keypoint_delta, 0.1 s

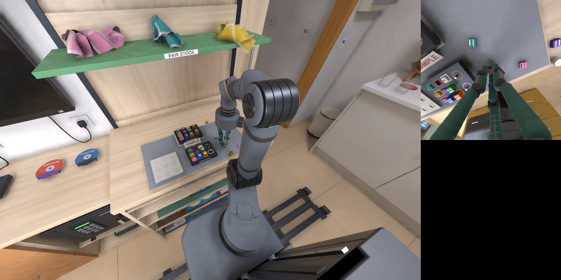R 69 544 471, -1 100 0, 77 0 64, 14. Base. Head -24 48. Camera 581, 0 74 67, 100 0 0

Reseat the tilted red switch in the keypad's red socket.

R497507506503500503496500497 B500500500
